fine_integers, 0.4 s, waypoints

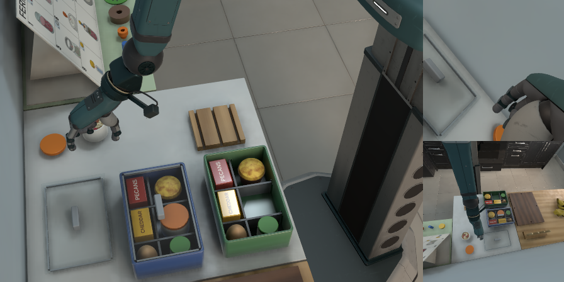R 657 -63 97, 5 -7 -100, 100 -5 5, 50, tips 15 2 124, 15 91 125, 6 43 74. Camera 725 746 1076, -24 -57 -78, -93 38 0
65666,-6324,9745,22136,21121,-165,5009,1522,213,12432,1514,9106,12535,648,4339,7444

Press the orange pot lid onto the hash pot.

71827,-13390,9080,19019,21964,-2464,5004,1521,205,12434,1518,9126,12534,649,4366,7405
